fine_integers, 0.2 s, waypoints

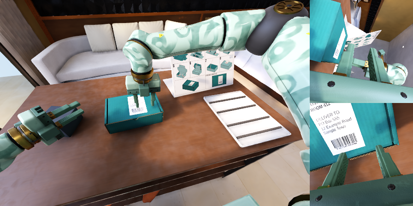R 513 -70 124, 1 0 -100, -12 -99 0, 50. L 520 165 157, 62 -78 -10, 7 -7 99, 26. Base. Head -16 46. Camera 198 -21 452, 67 -19 -72, -27 -96 0
51296,-7039,12442,-31320,1940,-172,4981,52013,16471,15729,15977,5715,4994,2552,0,0,0,-2784,7996

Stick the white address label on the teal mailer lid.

49098,-14731,16442,-31187,3695,-71,6982,51982,16410,15724,15905,5762,5051,2552,4,-49,0,-2777,7996
